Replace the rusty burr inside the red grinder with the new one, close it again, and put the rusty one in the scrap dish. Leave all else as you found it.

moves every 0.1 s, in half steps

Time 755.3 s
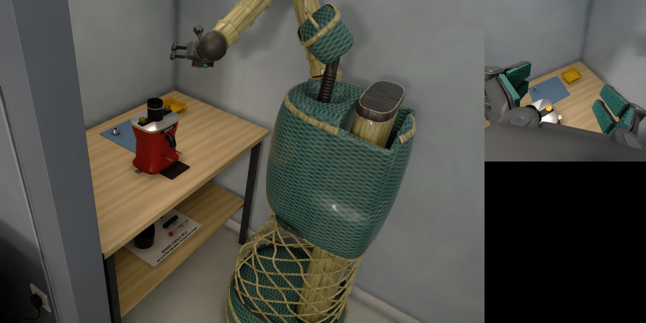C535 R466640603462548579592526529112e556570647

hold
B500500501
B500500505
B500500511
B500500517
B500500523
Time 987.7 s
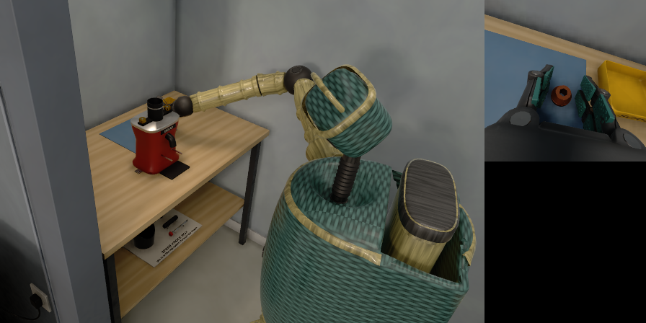C535 R421738659434559547558500582042e570659617

hold
hold
hold
R504476505500504500500
R509454514500508500500
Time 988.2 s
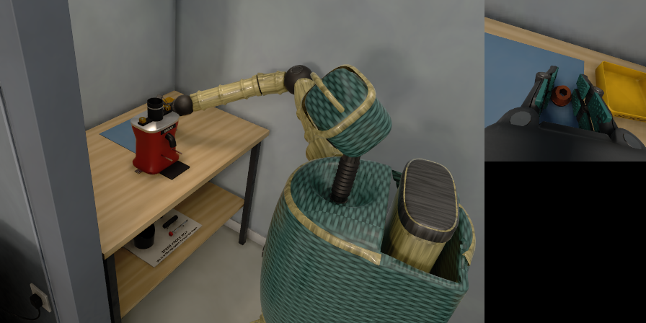C535 R422736660435558548559500581036e570658617

R521442535500514500500
R534444559501520498500
R544452579501522498500
R548460584500524500500
R547466578500522500500
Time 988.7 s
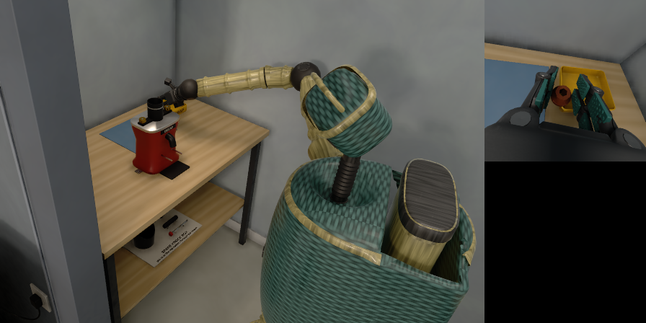C535 R432723678445559559573500568036e575654617

R541474569500520500500
R532486555500516500500
R524496542502512501500
R514500522503508500500
hold
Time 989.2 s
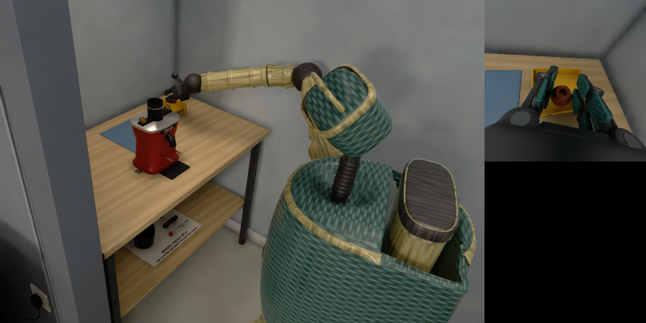C535 R439722690452559565580500560036e577655617

hold
hold
hold
hold
R498496496
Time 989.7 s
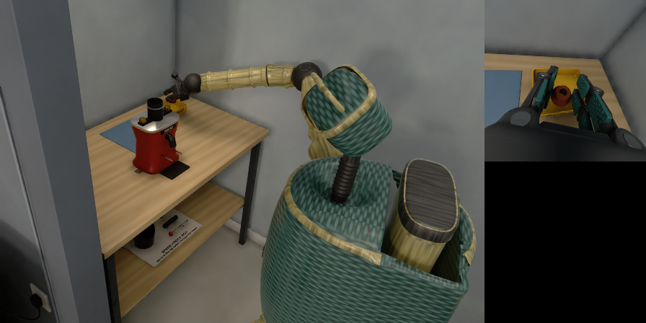C535 R439721689452559565580500560036e577655617

hold
hold
hold
hold
R484500523
R469510546
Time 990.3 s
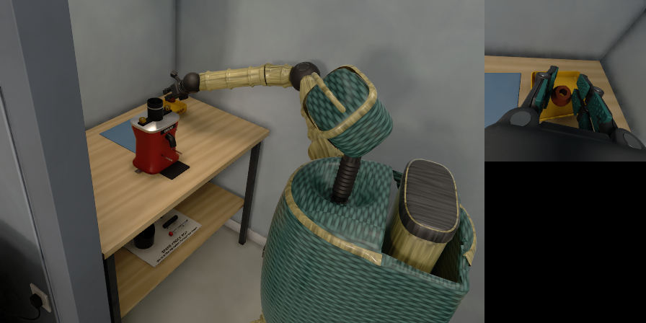C535 R436722693452559565580500560036e575654617

R465536549
R475558538
R488564521
R495558506
R501538498
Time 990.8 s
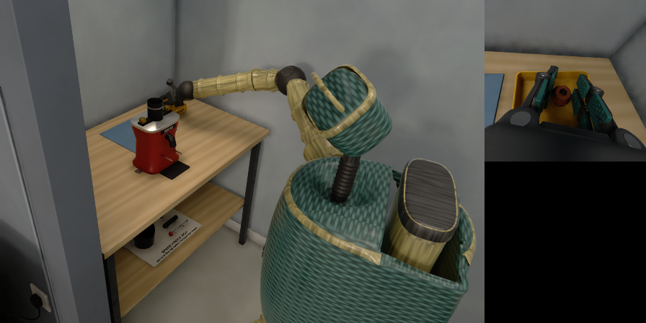C535 R432737700452559565580500560036e562659616

R502522497
hold
R500502497
hold
hold
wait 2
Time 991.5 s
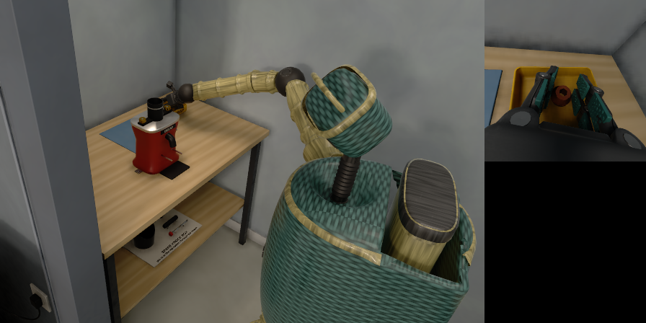C535 R432738700452559565580500560036e562661616

R501498498
R500496500500500500510
hold
hold
hold
R500494497
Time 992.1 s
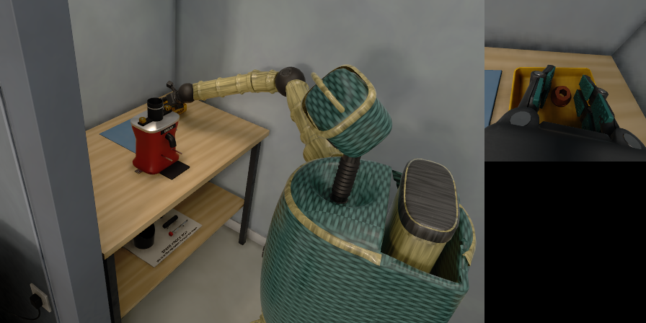C535 R432738700452559565580500560047e562660616

R500474497
R504448495498500499500
R513426482495500496500e532474501
R522412469494500495500
R531406458492500494500
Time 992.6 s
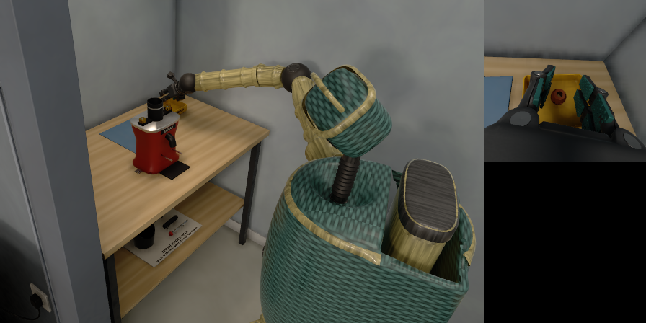C535 R434724697453561563580500560047e568655616

R534408453490500493533
R531418454491500491500
R531430458493500493500
R525442466494500495500
R520456472495500496500
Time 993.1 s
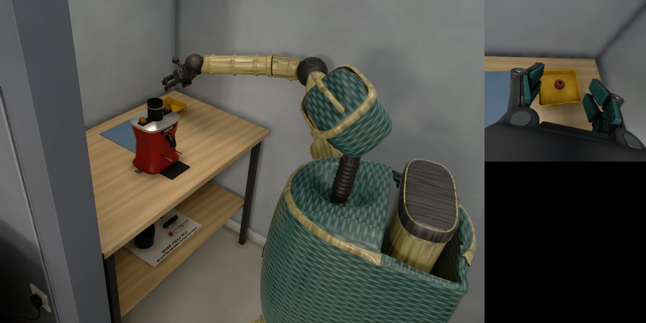C535 R443704685456568559580500560080e581648615

R509476484
R502492494
hold
hold
hold
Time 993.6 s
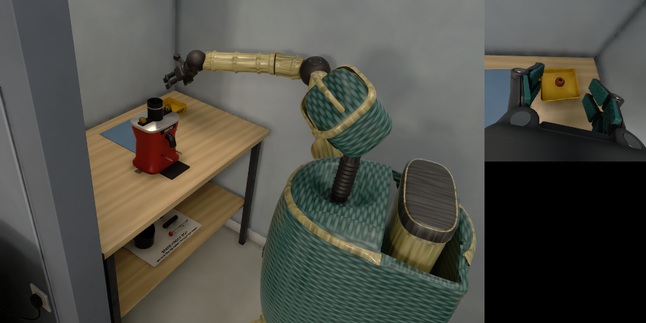C535 R444701684457569558580500560080e583647615

hold
hold
R500498500
hold
hold
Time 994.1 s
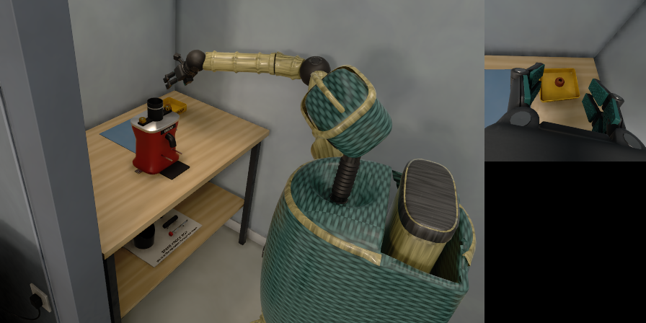C535 R444701684457569558580500560080e583647615

hold
hold
hold
hold
hold
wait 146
done
